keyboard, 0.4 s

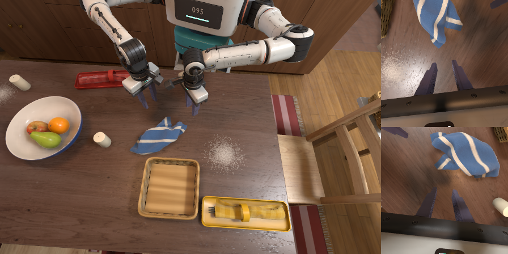R -161 631 414, 0 100 0, -68 0 -73, 40. L 17 645 392, 0 100 0, -51 0 86, 40. Base. Camera 754, 2 90 43, 100 -2 0

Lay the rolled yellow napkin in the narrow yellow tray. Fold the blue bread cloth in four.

L> a7 f10 s10 q14
